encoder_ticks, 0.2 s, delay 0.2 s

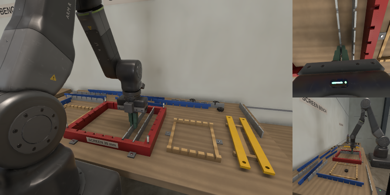R joints 1 36 117 0 27 -2, 391 -70 34, 0 0 -100, 1 -100 0, 4. Torso joints 495. Base. Camera -61 -279 345, 88 30 -36, 31 -95 -2
2056,2460,3380,2048,2351,2031,4,495,0,0,2048

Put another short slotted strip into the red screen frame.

2057,2469,3383,2049,2338,2029,0,495,0,0,2048
